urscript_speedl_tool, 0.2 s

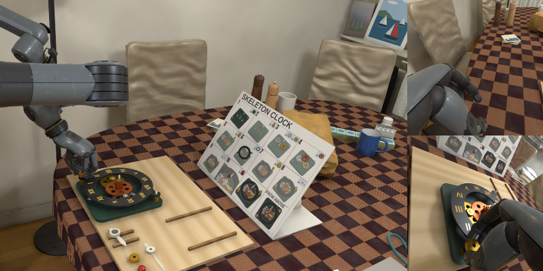R -280 668 1038, 2 100 0, 99 -2 -14, 16, tips 16 30 123, 25 63 125, 6 62 124, -13 40 63. L -366 561 1308, 45 84 -29, -39 -11 -91, 13, tips 16 -26 123, 25 -67 125, 6 -43 74, -13 -40 67. Base. Camera 736, 5 44 90, 99 -11 0

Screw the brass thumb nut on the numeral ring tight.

speedl(in_tool([0.004, 0.004, 0.001, 0.01, 0.01, 2.05]), a=5) # right
rq_move(251) # right
set_thumb([0.000, 0.000, 0.000]) # right
set_index([0.000, -0.005, 0.000]) # right
set_middle([0.000, 0.000, 0.000]) # right
set_ring([0.000, 0.000, -0.007]) # right
speedl(in_tool([0.000, 0.000, 0.000, 0.00, 0.00, 0.00]), a=5) # left
rq_move(219) # left
set_thumb([0.000, 0.000, 0.000]) # left
set_index([0.000, 0.000, 0.000]) # left
set_middle([0.000, 0.000, 0.000]) # left
set_ring([0.000, 0.000, 0.000]) # left
set_base([0.000, 0.000, 0.00])
